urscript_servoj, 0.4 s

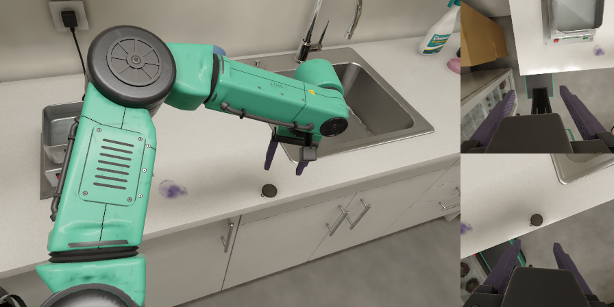R joints 117 11 101 97 68 71 105, 327 -569 143, 5 -3 -100, -46 -89 0, 58. L joints 144 14 -101 85 141 -99 70, 392 -6 374, 0 0 -100, 0 -100 0, 80. Torso joints 830. Camera -20 -260 674, 59 -30 -75, -34 -94 11
servoj([2.0452, 0.2001, 1.7626, 1.6881, 1.1841, 1.2421, 1.8259]) # right
rq_move(70) # right
servoj([2.5070, 0.2413, -1.7568, 1.4777, 2.4652, -1.7227, 1.2189]) # left
rq_move(0) # left
set_torso([0.830])

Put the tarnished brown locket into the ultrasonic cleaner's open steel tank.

servoj([1.8902, 0.2890, 1.9340, 1.5664, 1.3067, 1.1152, 1.8746]) # right
servoj([2.5085, 0.2443, -1.7567, 1.4813, 2.4665, -1.7232, 1.2197]) # left
